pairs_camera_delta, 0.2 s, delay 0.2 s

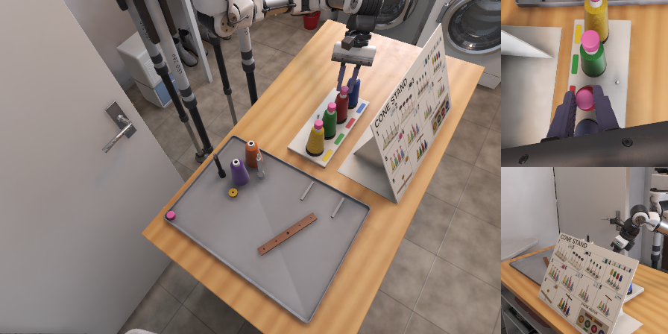R 282 -237 872, -8 85 53, -93 -25 26, 23. Base. Camera 820, -11 -50 -86

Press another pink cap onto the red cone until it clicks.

position x=+0 y=-1 z=-2 rotation rx=-0.3 ry=-0.4 rz=-0.3 grip=+11 | base forward=+0 left=+0 turn_left=+0.0
